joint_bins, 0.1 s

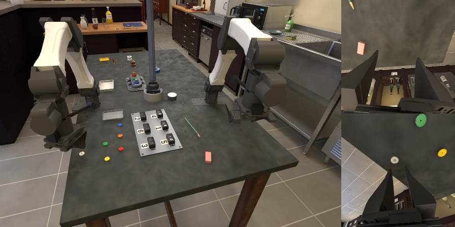R joints 3 21 95 59 90 23, 396 -263 898, 7 1 -100, 33 94 3, 26. L joints 2 26 70 85 92 -3, 399 298 980, -2 3 -100, 7 100 3, 75. Camera 920 -6 1375, -82 9 -56, 10 100 2

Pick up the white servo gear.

128 129 129 127 128 128 46 128 128 128 128 128 128 255
